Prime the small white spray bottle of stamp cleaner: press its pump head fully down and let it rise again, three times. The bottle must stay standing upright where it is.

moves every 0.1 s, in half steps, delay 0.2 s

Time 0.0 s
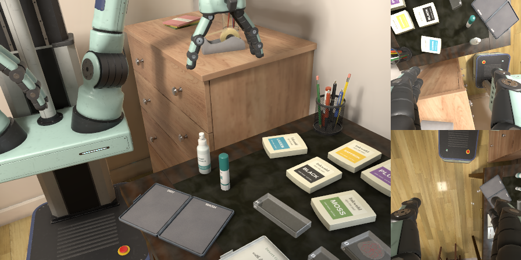C530 R404562390500600500595500530152t500408677i515590678m485590678e332506440 L516575470500600500405500470153t500592677i515409678m485409678e452499532

hold
L499500493502500497500
L500502479503500490500
L500508463504500484500
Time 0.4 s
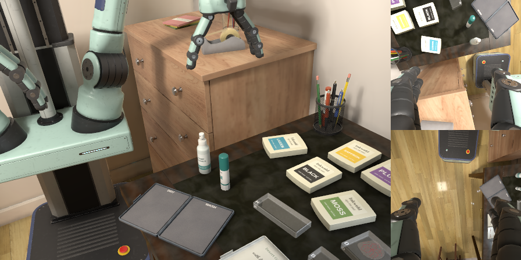C530 R404562390500600500595500530152t500408677i515590678m485590678e332506440 L516575470500600500405500469153t500592677i515409678m485409678e452499532

L499514449506500476500
L498526442509500471500
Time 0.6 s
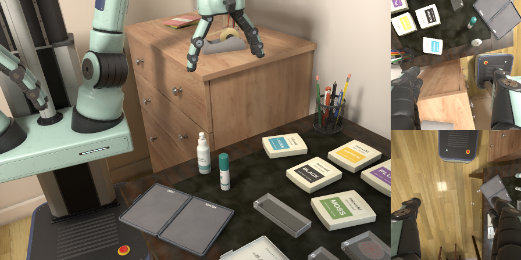C530 R404562390500600500595500530152t500408677i515590678m485590678e332506440 L516575467504600502405505469153t500592677i515409678m485409678e453499532

L496538438511500467500
L494544444510500469500
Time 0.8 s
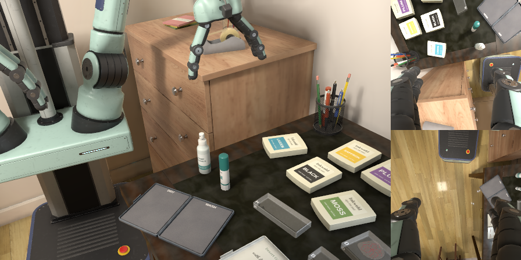C530 R405562390500600500595500530152t500408677i515590678m485590678e332506440 L516577462514599504406514470153t500592677i515409678m485409678e453499530

L493546455508500473500
L493540471504500480500
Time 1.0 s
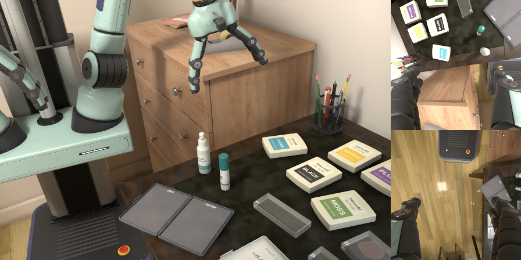C530 R404562390500600500595500530152t500408677i515590678m485590678e332506440 L516582455525596509408527471153t500592677i515409678m485409678e455500527

L495534484503502486500
L498526492
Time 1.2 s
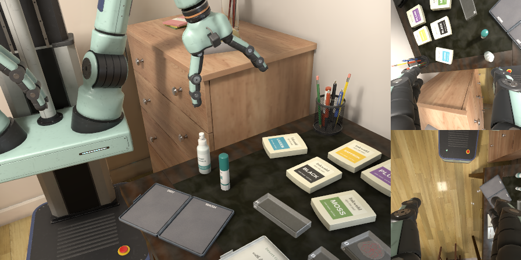C530 R404562390500600500595500530152t500408677i515590678m485590678e332506440 L516586451534593512411536472153t500592677i515409678m485409678e458500523

L499518497499500497500
L500510500
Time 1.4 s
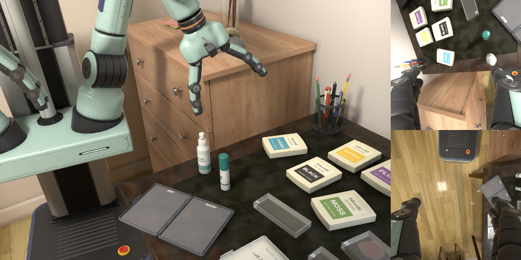C530 R404562390500600500595500530152t500408677i515590678m485590678e332506440 L515590450538592513413540472153t500592677i515409678m485409678e459500521

L500506500
hold
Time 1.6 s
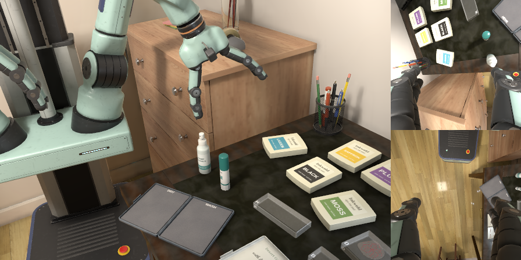C530 R405562390500600500595500530152t500408677i515590678m485590678e332506440 L515591449539591512413541472153t500592677i515409678m485409678e459501520

hold
hold
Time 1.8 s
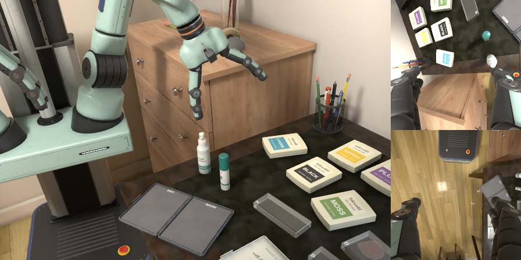C530 R404562390500600500595500530152t500408677i515590678m485590678e332506440 L515592449539591512413541472153t500592677i515409678m485409678e459501520

L499506502
L500516500
L498528499
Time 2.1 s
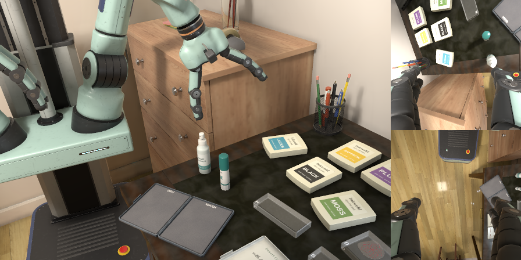C530 R404562390500600500595500530152t500408677i515590678m485590678e332506440 L515592449539591512413541472153t500592677i515409678m485409678e459501520

L498534499
L498532499
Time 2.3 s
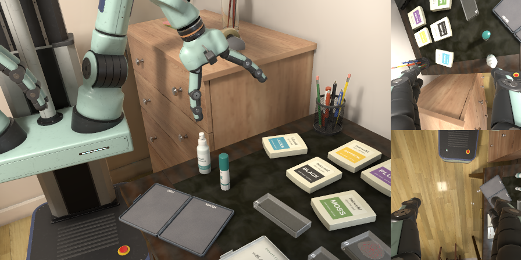C530 R404562390500600500595500530152t500408677i515590678m485590678e332506440 L515593449539591512413541472153t500592677i515409678m485409678e459501520

L500528500
L500522500
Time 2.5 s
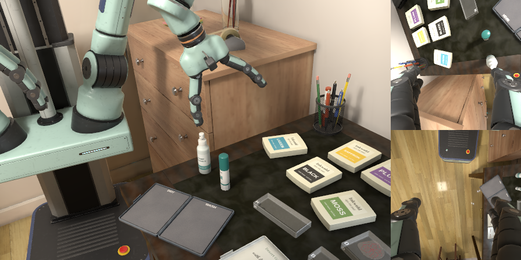C530 R404562390500600500595500530152t500408677i515590678m485590678e332506440 L515597449539591512413541472153t500592677i515409678m485409678e460501519

L500518500
L500516500501500498500
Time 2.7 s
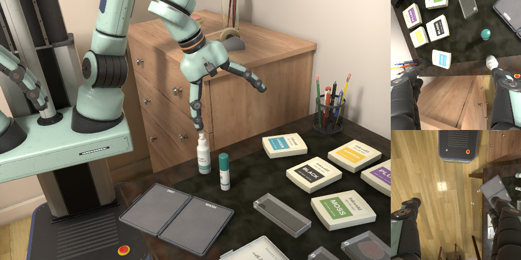C530 R404562390500600500595500530152t500408677i515590678m485590678e332506440 L515600449539591512413541472153t500592677i515409678m485409678e461501518

L502518501503500495500
L501520503504500493500
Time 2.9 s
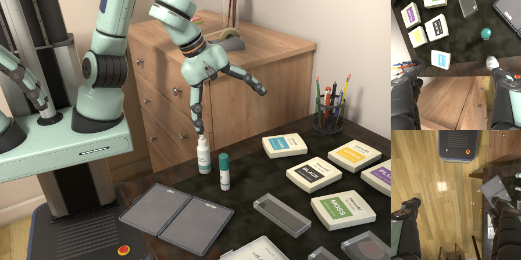C530 R404562390500600500595500530152t500408677i515590678m485590678e332506440 L515602449539591512413541472153t500592677i515409678m485409678e462502517

L503522504504500493500
L504522505505500491500
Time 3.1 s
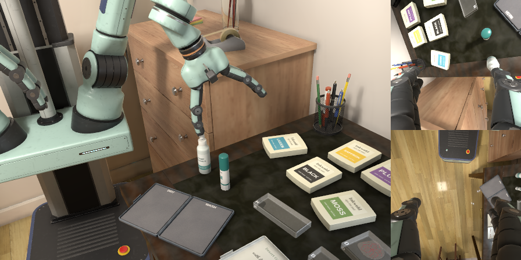C530 R404562390500600500595500530152t500408677i515590678m485590678e332506440 L515603449540591513413542472153t500592676i515409678m485409678e462502516

L506524506506500490500
hold
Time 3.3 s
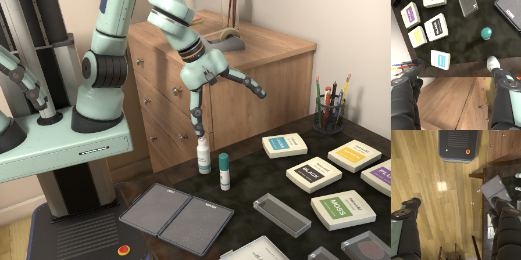C530 R404562390500600500595500530152t500408677i515590678m485590678e332505440 L515604449540591513414542472153t500592676i515409678m485409678e462502516

hold
hold
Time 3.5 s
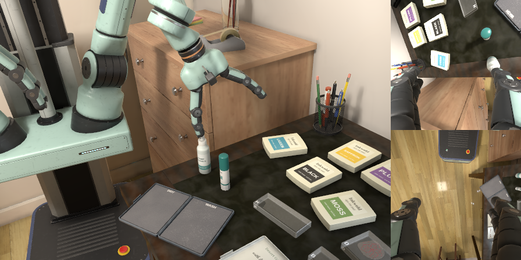C530 R404562390500600500595500530152t500408677i515590678m485590678e332505440 L515604449540591513413542473153t500592676i515409678m485409678e462502516

hold
L504518505506498490500
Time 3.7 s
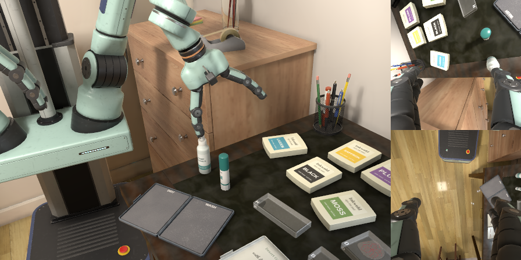C530 R404562390500600500595500530152t500408677i515590678m485590678e332506440 L515604449539591512413541473153t500592676i515409678m485409678e462502516

L503514504505498491500
L503506504504500493500
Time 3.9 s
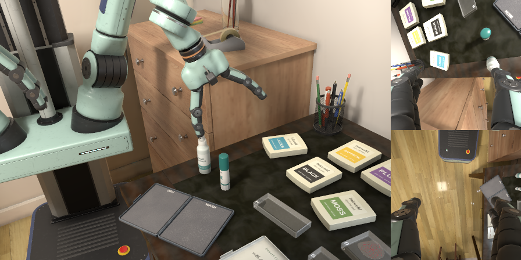C530 R404562390500600500595500530152t500408677i515590678m485590678e332506440 L515604449539591512413541473153t500592676i515409678m485409678e462502516

L501498503503500495500
L499494502503500495500
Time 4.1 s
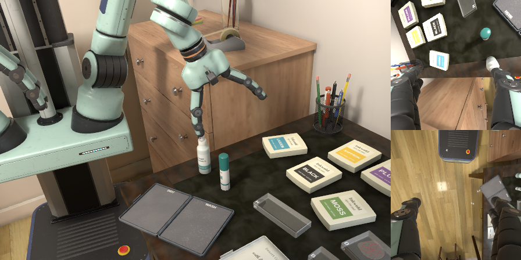C530 R404562390500600500595500530152t500408677i515590678m485590678e332506440 L515604449538592512413540472153t500592677i515409678m485409678e462502516

L498492499502500497500
L498492499t500501500
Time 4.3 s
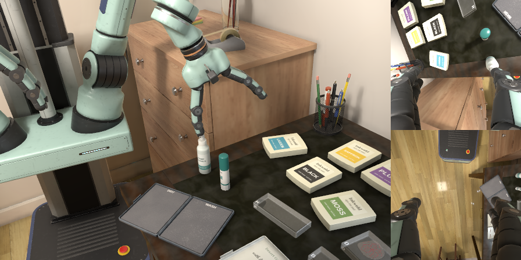C530 R404562390500600500595500530152t500408677i515590678m485590678e332506440 L515604449537592512412539472153t500591677i515409678m485409678e462502517

L499494502
L499498502
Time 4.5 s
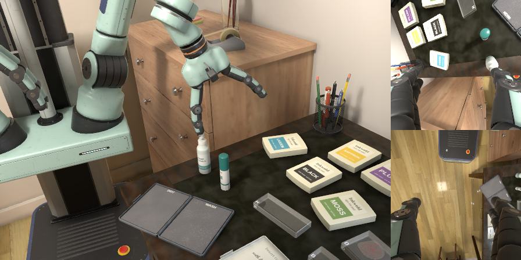C530 R404562390500600500595500530152t500408677i515590678m485590678e332506440 L515603449537592512412539472153t500592677i515409678m485409678e462502517

L500504500
L503512499502500497500
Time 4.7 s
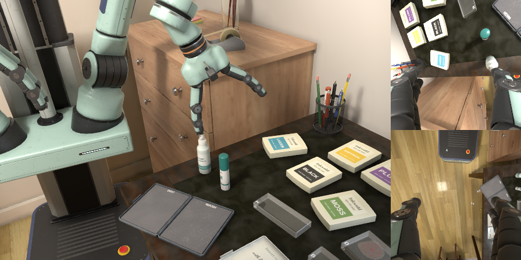C530 R404562390500600500595500530152t500408677i515590678m485590678e332506440 L515602449538592512413540472153t500592677i515409678m485409678e462502517

L502518501503500495500
L503522504504500493500t500499500
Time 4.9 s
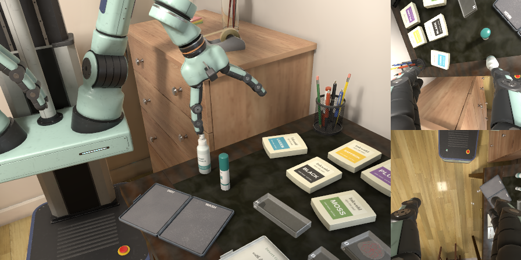C530 R404562390500600500595500530152t500408677i515590678m485590678e332506440 L515602449539591512413541472153t500593677i515409678m485409678e462502517

L504524505505500491500
L505524503
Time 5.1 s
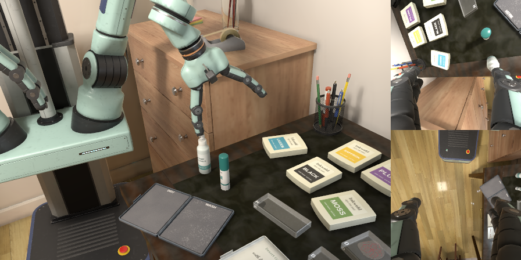C530 R404562390500600500595500530152t500408677i515590678m485590678e332506440 L515603449540591513413542473153t500593676i515409678m485409678e462502516

L506524506505498491500t500498501
L506520506505498491500
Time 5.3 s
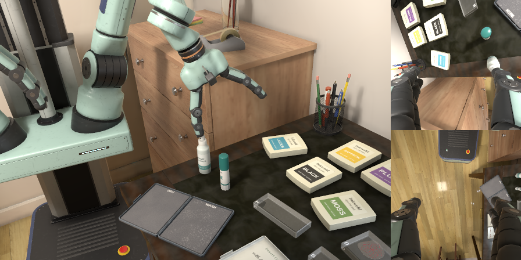C530 R404562390500600500595500530152t500408677i515590678m485590678e332505440 L515604449540591513414542473153t500593676i515409678m485409678e462502516

L504514505504498493500
L505508503504500493500
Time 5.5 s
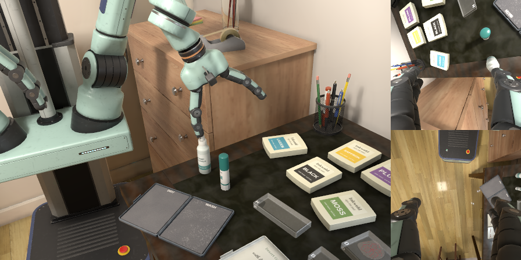C530 R404562390500600500595500530152t500408677i515590678m485590678e332505440 L515604449539591513413541473153t500592676i515409678m485409678e463502516

L503498502501500494500
L501492503500498496500
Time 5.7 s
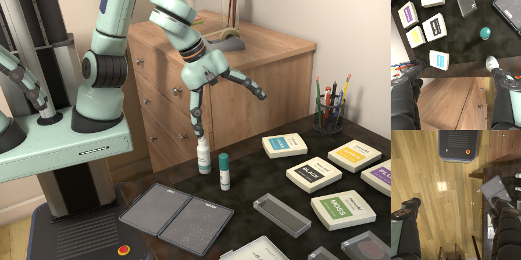C530 R404562390500600500595500530152t500408677i515590678m485590678e332506440 L515604449538592512413540472153t500592676i515409678m485409678e462502516

L499492502502498497500
L500494500502500497500
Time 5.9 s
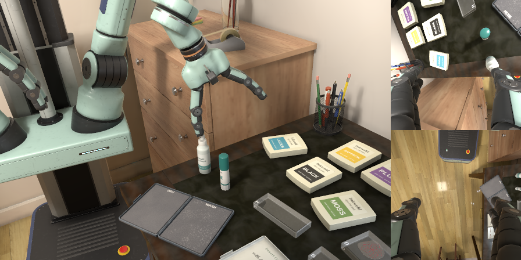C530 R404562390500600500595500530152t500408677i515590678m485590678e332506440 L515604449538592512412539473153t500592677i515409678m485409678e462502517

L500494500
L500498500
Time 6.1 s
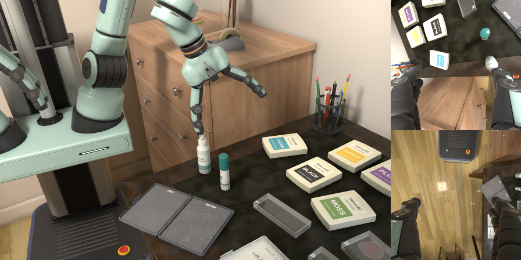C530 R404562390500600500595500530152t500408677i515590678m485590678e332506440 L515603449537592512412539472153t500592677i515409678m485409678e462502517

L500504500
L502512501502500497500t500501500
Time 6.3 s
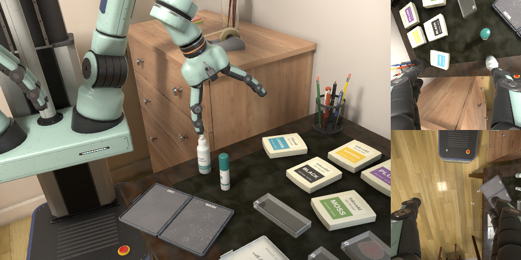C530 R404562390500600500595500530152t500408677i515590678m485590678e332506440 L515602449538592512413540472153t500591677i515409678m485409678e462502517

L502516501503500495500
L503522502504500493500
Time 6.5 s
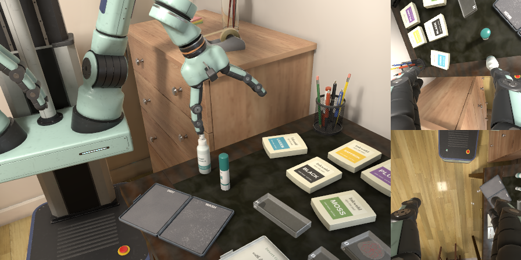C530 R404562390500600500595500530152t500408677i515590678m485590678e332506440 L515602449539591512413540472153t500591677i515409678m485409678e462502517

L504526505505500491500
L504524505
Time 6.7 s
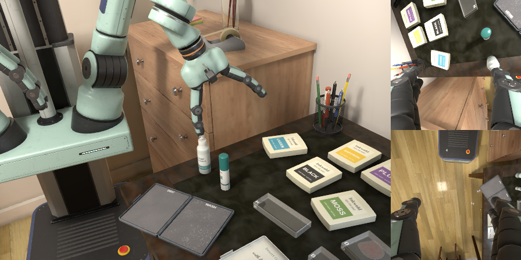C530 R404562390500600500595500530152t500408677i515590678m485590678e332506440 L515603449540591513413542473153t500592677i515409678m485409678e462502516

L506526506505498491500
Lt500501499
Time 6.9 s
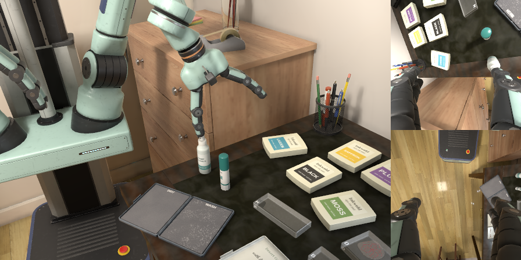C530 R404562390500600500595500530152t500408677i515590678m485590678e332505440 L515604449540591513414542473153t500592677i515409678m485409678e462502516

hold
hold
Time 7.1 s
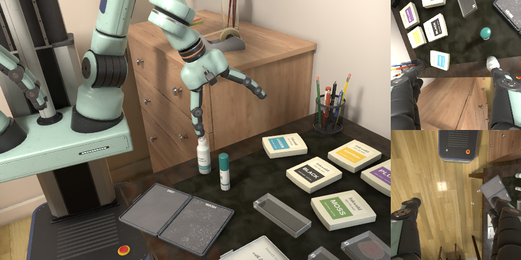C530 R404562390500600500595500530152t500408677i515590678m485590678e332505440 L515604449539591513413541473153t500592677i515409678m485409678e462502516

hold
L504518505
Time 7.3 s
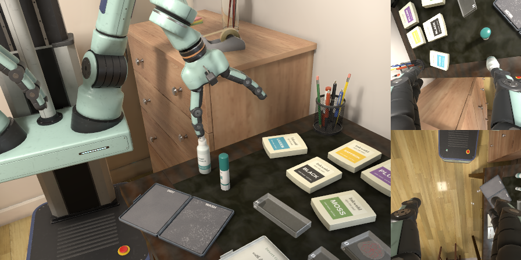C530 R404562390500600500595500530152t500408677i515590678m485590678e332506440 L515604449539591512413541473153t500592676i515409678m485409678e462502516

L503512504505498491500
L503506504504498493500
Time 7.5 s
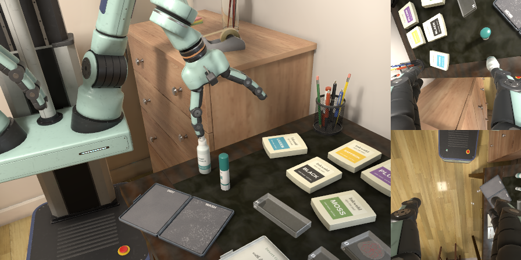C530 R404562390500600500595500530152t500408677i515590678m485590678e332506440 L515604449539591512413541473153t500592676i515409678m485409678e462502516

L501498503501500494500
L500494500500500496500
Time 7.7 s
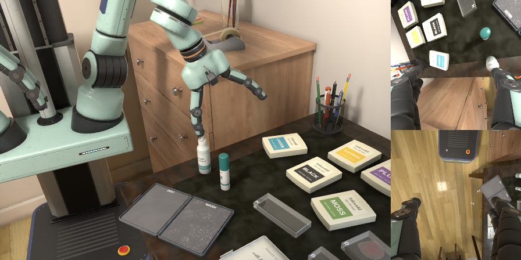C530 R404562390500600500595500530152t500408677i515590678m485590678e332506440 L515604449538592512412540473153t500591676i515409678m485409678e462502516

L500490500
L500484500502498497500
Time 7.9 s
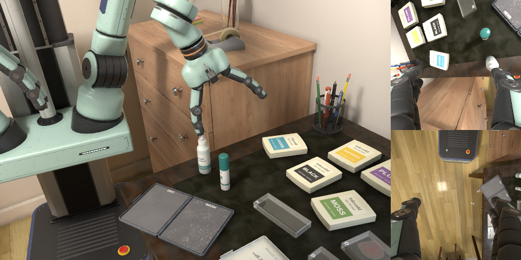C530 R404562390500600500595500530152t500408677i515590678m485590678e332506440 L515603449538592512412539472153t500591676i515409678m485409678e462502517

L500476500t500501500
L500458500
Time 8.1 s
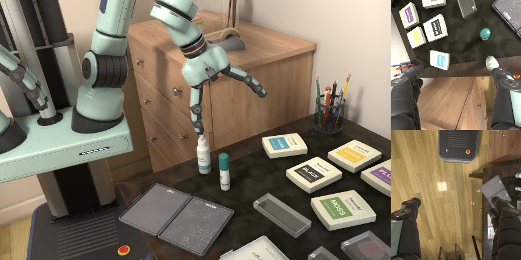C530 R405562390500600500595500530152t500408677i515590678m485590678e332506440 L515602449538592512413540472153t500592676i515409678m485409678e462502517

L500440500t500499500
L500426500
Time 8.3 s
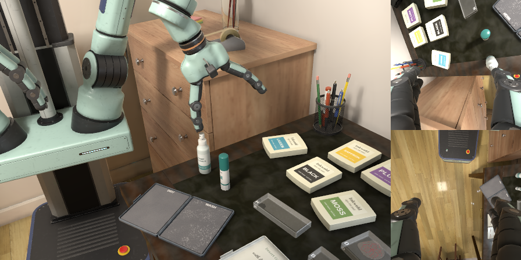C530 R404562390500600500595500530152t500408677i515590678m485590678e332506440 L515599449538592512413540472153t500593676i515409678m485409678e461502517

L500422500500500500500
L500432500
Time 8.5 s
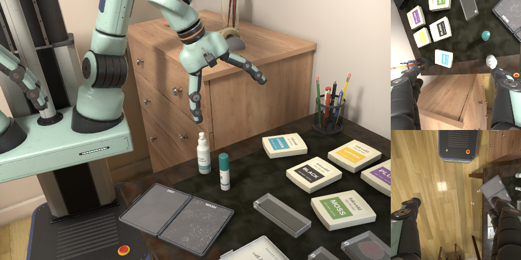C530 R404562390500600500595500530152t500408677i515590678m485590678e332506440 L515592449539591512413541472153t500592676i515409678m485409678e460501519

L500450500
L502476501
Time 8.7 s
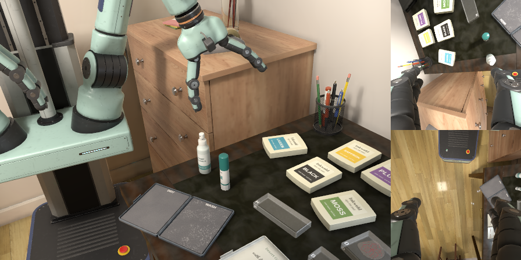C530 R405562390500600500595500530152t500408677i515590678m485590678e332506440 L515584449539591512413541472153t500592676i515409678m485409678e458500521

L502492501
L500500500
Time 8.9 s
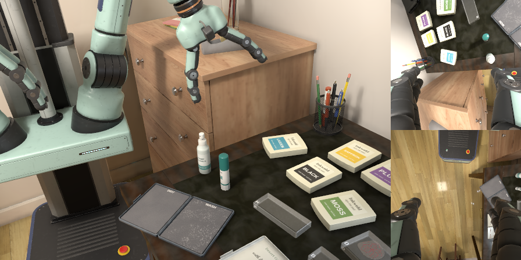C530 R404562390500600500595500530152t500408677i515590678m485590678e333506440 L515579449539591512413541472153t500592676i515409678m485409678e457500522

hold
hold
